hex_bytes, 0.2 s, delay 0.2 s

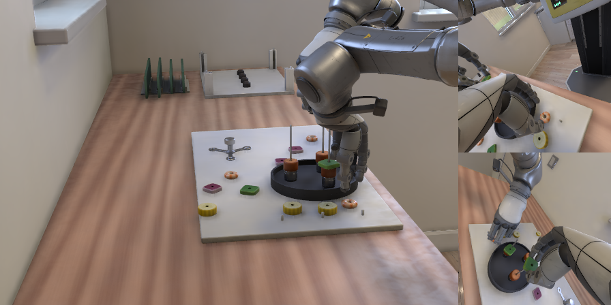R 172 314 1184, 0 100 1, -74 0 -67, 27, tips 15 28 134, 26 71 135, 7 71 135, -11 44 65. L 200 407 1032, 0 100 0, -43 0 -90, 36, tips 14 -25 134, 26 -77 135, 7 -77 135, -11 -43 71. Base. Camera 473, -1 32 95, 100 3 0

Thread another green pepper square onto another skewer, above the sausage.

802801860800800800E4380080080080080080080080080080080A7EA800800800800800800A7C800800800800800800800800800800800800800800800
